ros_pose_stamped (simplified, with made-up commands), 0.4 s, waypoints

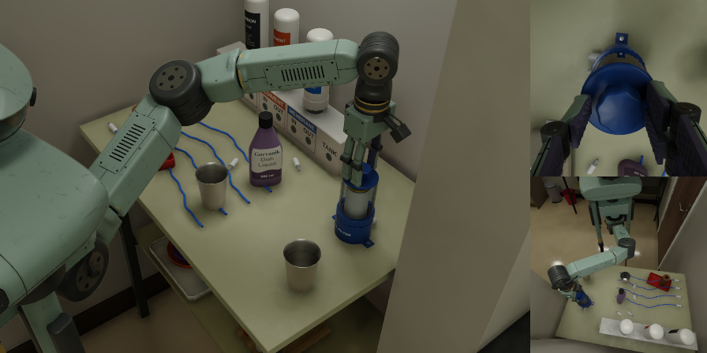R 719 -299 181, 0 0 -100, -97 24 0, 48. Base. Camera -130 -639 963, 62 41 -67, 56 -83 0
pose: {position: {x: 0.7188, y: -0.2993, z: 0.1812}, orientation: {x: 0.616, y: -0.788, z: -0.001, w: 0.002}}
gripper: {position: 0.0479}
base: {forward: 0.0000, left: 0.0000, turn_left: 0.000}

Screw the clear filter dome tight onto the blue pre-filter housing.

pose: {position: {x: 0.7188, y: -0.2993, z: 0.1811}, orientation: {x: 0.886, y: -0.463, z: -0.001, w: 0.001}}
base: {forward: 0.0001, left: 0.0000, turn_left: 0.000}
